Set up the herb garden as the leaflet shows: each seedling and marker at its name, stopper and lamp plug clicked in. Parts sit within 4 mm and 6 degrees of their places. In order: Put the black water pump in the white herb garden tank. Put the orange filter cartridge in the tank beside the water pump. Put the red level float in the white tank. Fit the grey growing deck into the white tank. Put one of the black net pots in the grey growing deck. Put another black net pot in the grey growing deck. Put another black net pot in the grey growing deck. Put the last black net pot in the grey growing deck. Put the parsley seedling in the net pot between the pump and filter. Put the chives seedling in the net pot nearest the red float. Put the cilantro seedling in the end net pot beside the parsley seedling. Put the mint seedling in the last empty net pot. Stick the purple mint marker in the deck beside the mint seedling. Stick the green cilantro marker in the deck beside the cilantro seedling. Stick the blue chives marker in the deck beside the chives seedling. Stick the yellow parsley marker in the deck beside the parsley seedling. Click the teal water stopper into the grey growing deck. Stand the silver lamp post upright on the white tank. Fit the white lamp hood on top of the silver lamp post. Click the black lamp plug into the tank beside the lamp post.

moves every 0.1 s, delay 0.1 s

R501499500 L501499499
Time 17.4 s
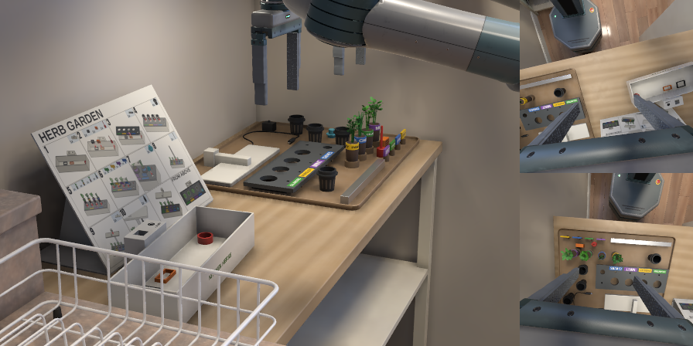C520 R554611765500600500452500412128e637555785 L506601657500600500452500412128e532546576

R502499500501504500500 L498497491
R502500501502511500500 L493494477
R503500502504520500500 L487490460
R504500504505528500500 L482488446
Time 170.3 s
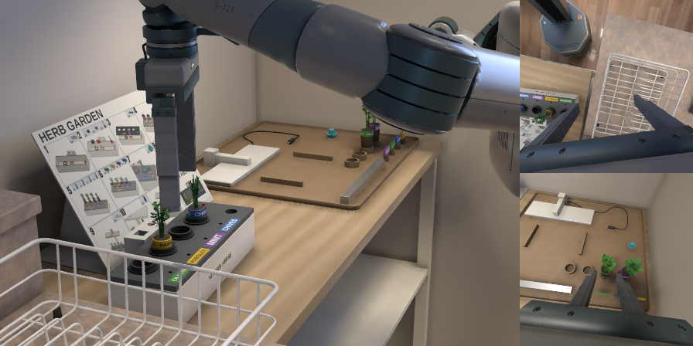C520 R575646778449583523542500591045e679625728 L471593504500600500493500400128e540547459

R483528508e488508503
R487522506e490507502
R491515504
R495508502
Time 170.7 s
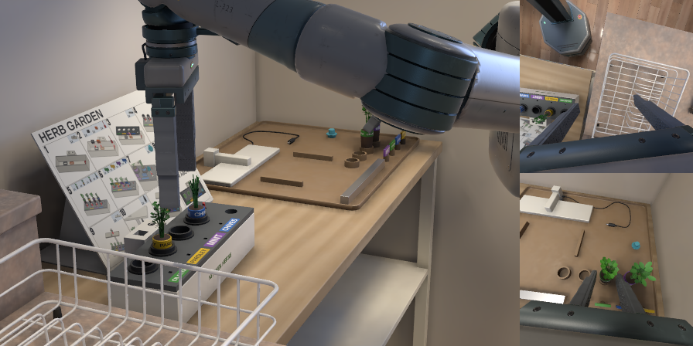C520 R569656781449583523542500591045e675628729 L471593504500600500493500400128e540547459

hold
hold
hold
R501499499500500500484
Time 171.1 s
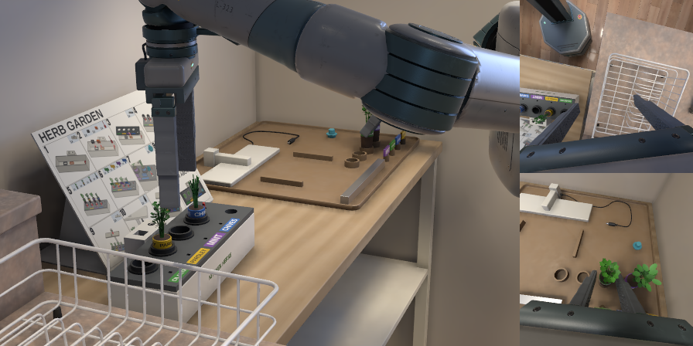C520 R568658782449583523542500591045e674629729 L471593504500600500493500400128e540547459

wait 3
R501499500500500500496
hold
hold
R500483499
R498468497e494488512
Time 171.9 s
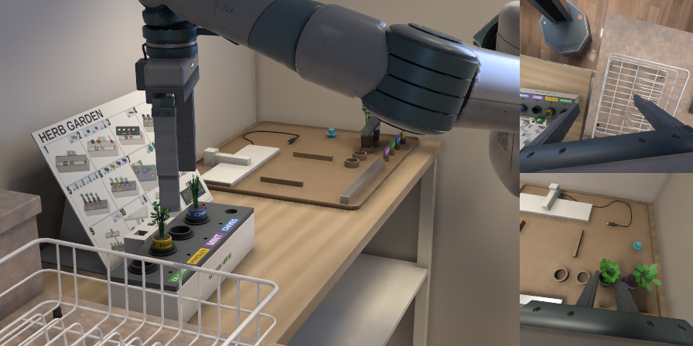C520 R568658782449583523542500591032e674629729 L471593504500600500493500400128e540547459

R488456491e488483519
R477455483e480482524
R460459472e469479531
R446466463e460476535
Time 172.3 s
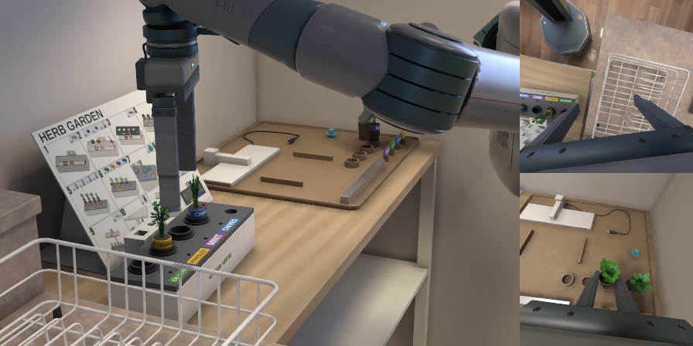C520 R566648780449583523542500591032e671624734 L471593504500600500493500400128e540547459

R436473456500499500500e452472538
R432477452e446465539
R431480448e442458538
R433481444e439447537
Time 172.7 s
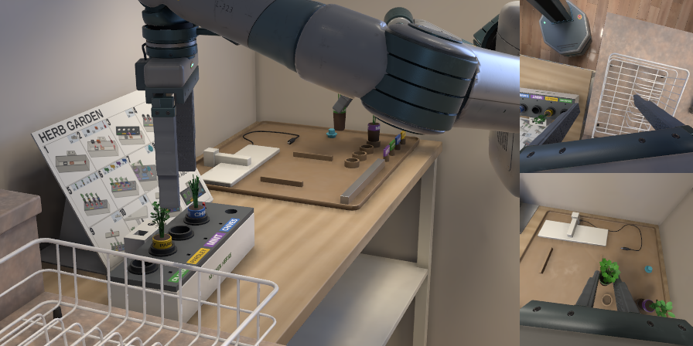C520 R548638769450583524542499591032e656615746 L471593504500600500493500400128e540547459

R436481442499498501500e436437533
R439482440e433424529
R444481441e431412522
R448482441e429404514
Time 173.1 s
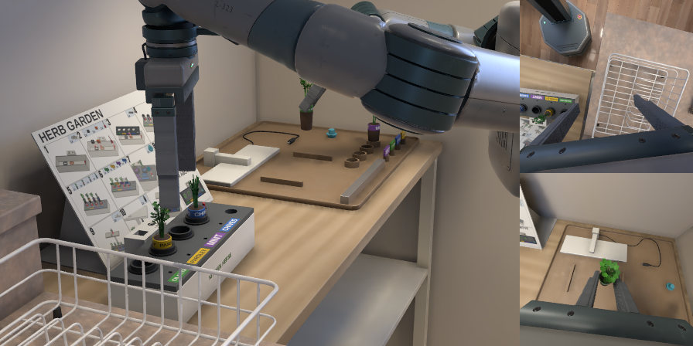C520 R523631748450583523541499591032e636596758 L471593504500600500493500400128e540547459

R451482437e423411503
R451482432500498501500e416428493
R451482424e408444484
R449482416
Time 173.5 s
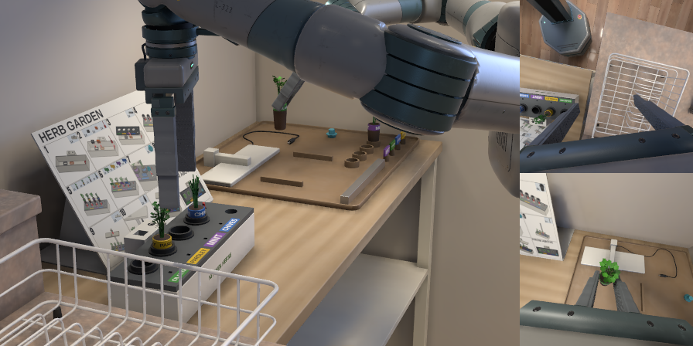C520 R509626733449583524541499591032e613567760 L471593504500600500493500400128e540547459

R453483414499498500500
R458482417
R464481418e419461455
R468480418499498501500e424463448
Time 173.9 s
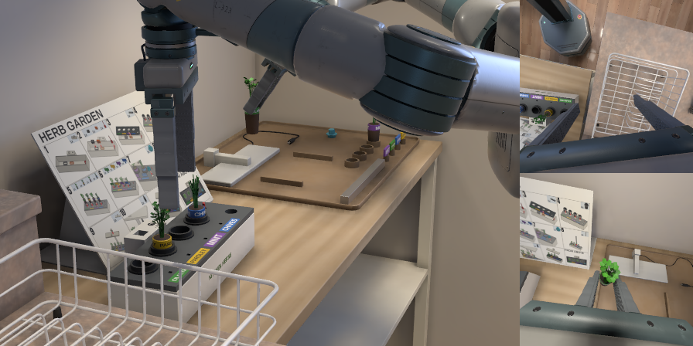C520 R491620703449583523539499592032e581552751 L471593504500600500493500400128e540547459

R471481417e429465443
R473481416e434470440
R474481416e438474435
R475481416e443477432
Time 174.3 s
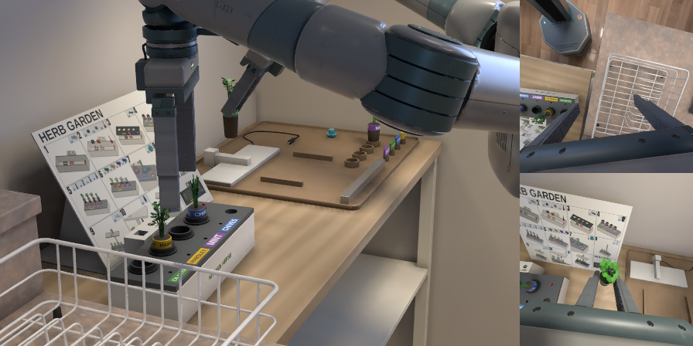C520 R481615680448583522538499592032e557539733 L471593504500600500493500400128e540547459

R476482416500499500500e448480428
R476481415e453483426
R476482415499498500500e458486424
R475481416e464489423
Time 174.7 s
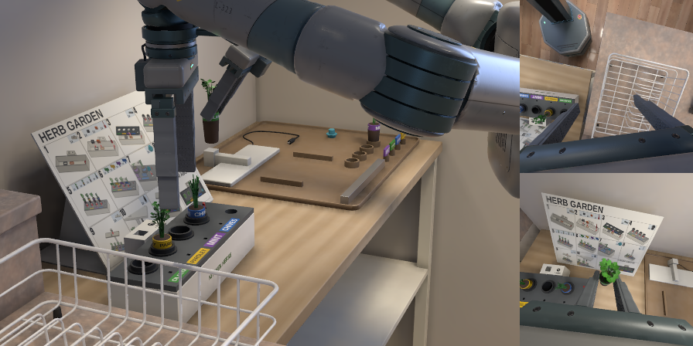C520 R472609652449583522538499593032e539532710 L471593504500600500493500400128e540547459

R475482416
R476484416
R476488416500498501500
R475492416
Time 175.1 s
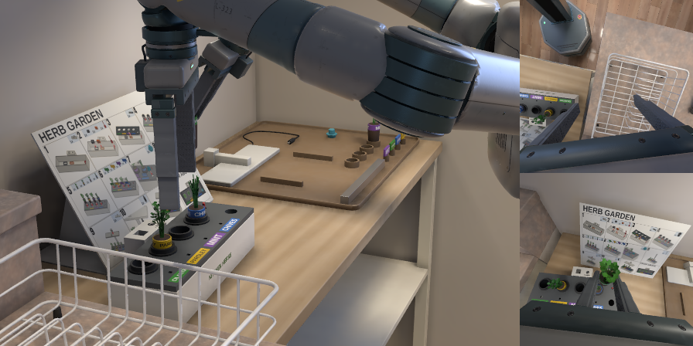C520 R463603624449583521537499593032e528528684 L471593504500600500493500400128e540547459

R475499417e483513416
R475506419e487518416
R478515426499499502500
R482522437
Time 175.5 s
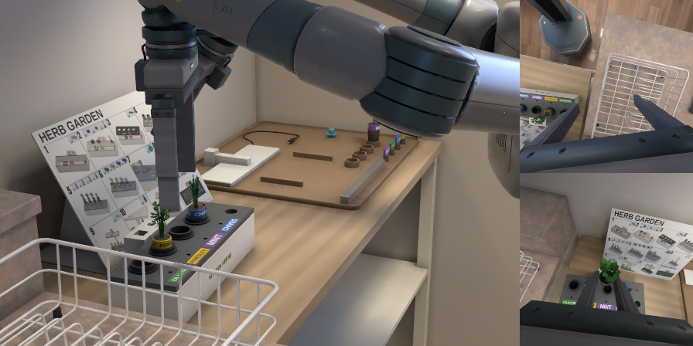C520 R455601595449584521536499593032e522531656 L471593504500600500493500400128e540547459

R485530450
R487538460
R490546470
R493551479500499501500
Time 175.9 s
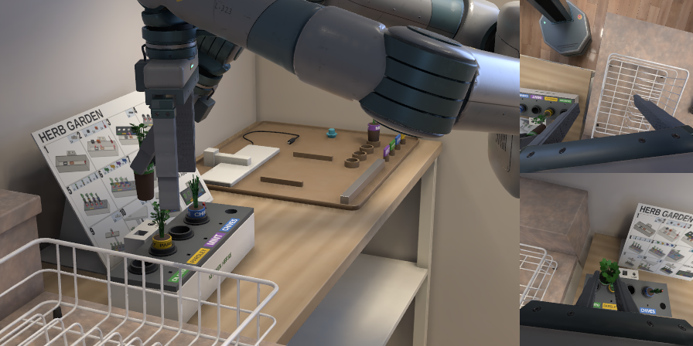C520 R449609574448583520535499594032e520541635 L471593504500600500493500400128e540547459

R496551488
R498547495
R500534499
R501519501
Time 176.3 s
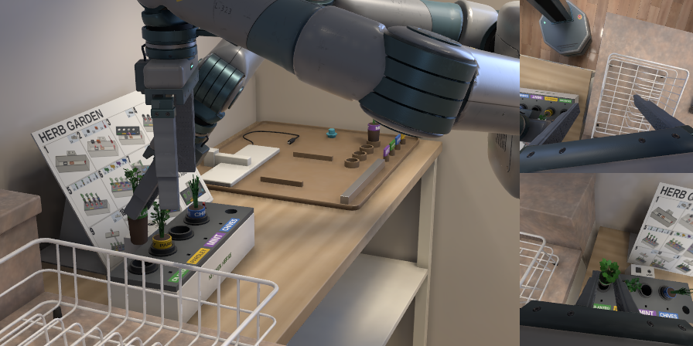C520 R446628566448583520535499594032e518552628 L471593504500600500493500400128e540547459

hold
hold
hold
hold
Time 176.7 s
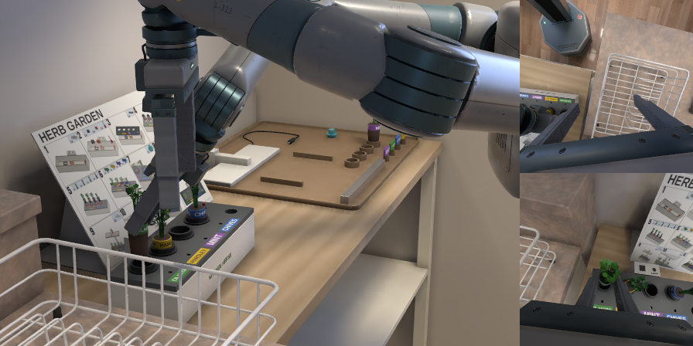C520 R446633566447583520534500594032e518555628 L471593504500600500493500400128e540547459

hold
hold
R502499502
R502498503
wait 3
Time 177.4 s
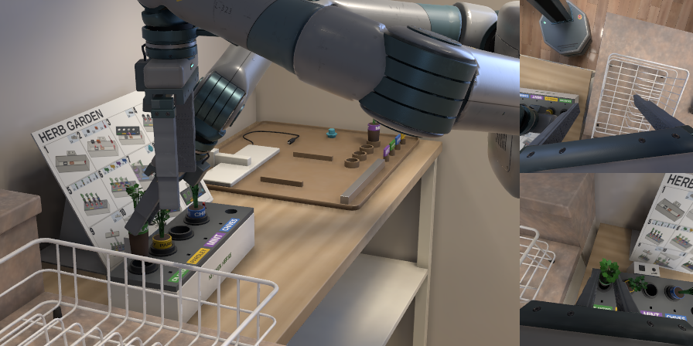C520 R446633566447583520534500594032e518555628 L471593504500600500493500400128e540547459

hold
R504506500
R505514499
R506523499
R504527500
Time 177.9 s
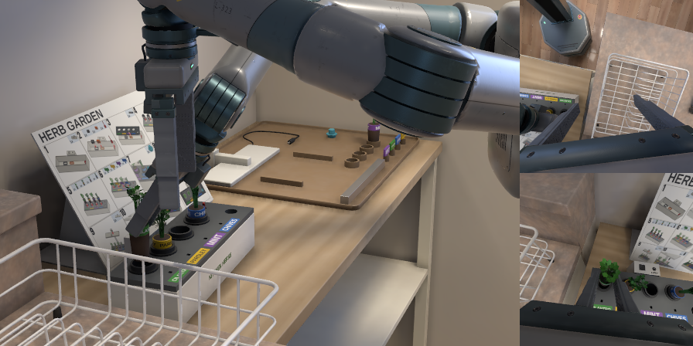C520 R446634566448583520534500594032e518556628 L471593504500600500493500400128e540547459

R503527501
R501524501
R501518501
R502514501499499500500
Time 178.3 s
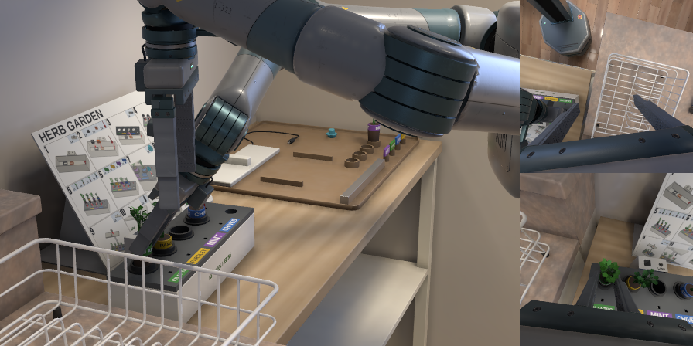C520 R447643566448583520534500594032e517561627 L471593504500600500493500400128e540547459

hold
R501503501
R501500501
hold
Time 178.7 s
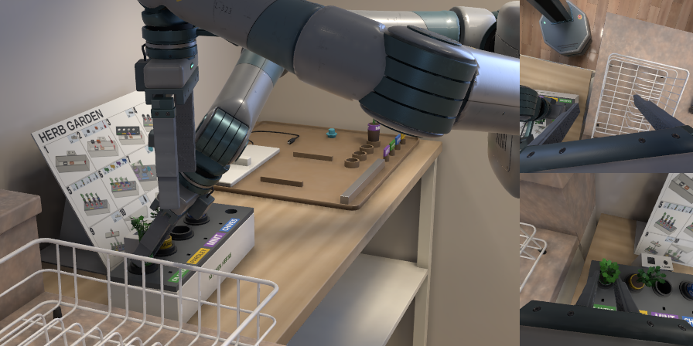C520 R447647566447583519534500594032e517564627 L471593504500600500493500400128e540547459

hold
R501500501500500500513
hold
R501499501
hold
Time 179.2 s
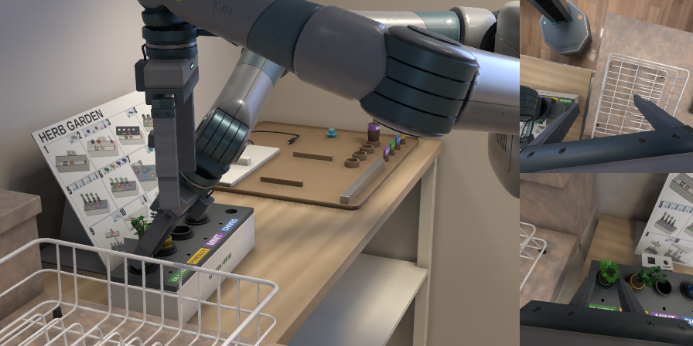C520 R447647566447583519534500594045e517564627 L471593504500600500493500400128e540547459

hold
hold
hold
R509487498
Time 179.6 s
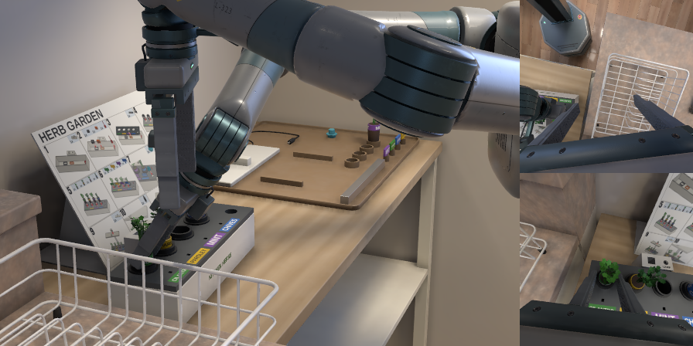C520 R447647566447583519534500594045e517564627 L471593504500600500493500400128e540547459

R516475496
R523463493e504473498
R524458494
R520455500
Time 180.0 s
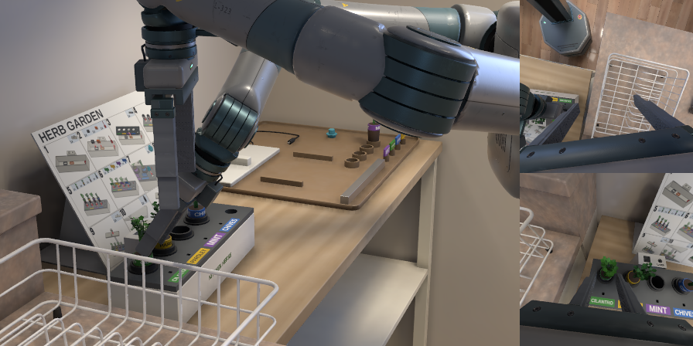C520 R452639564447583519534500594045e517559628 L471593504500600500493500400128e540547459

R516455511
R515463531500501500500
R518474549
R522486567
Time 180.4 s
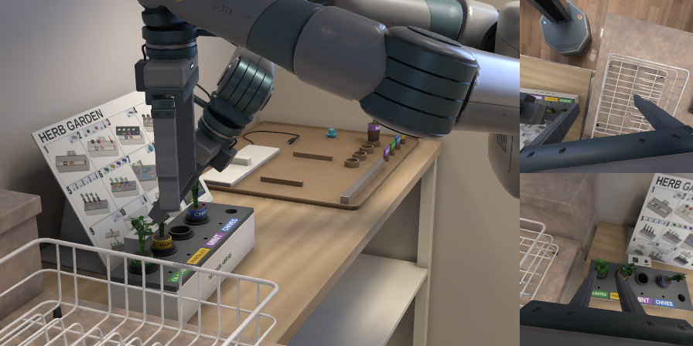C520 R457626569447583519534500594045e518548633 L471593504500600500493500400128e540547459

R526493576500501499500e501480571
R528498582e505482574
R529501583
R529503584
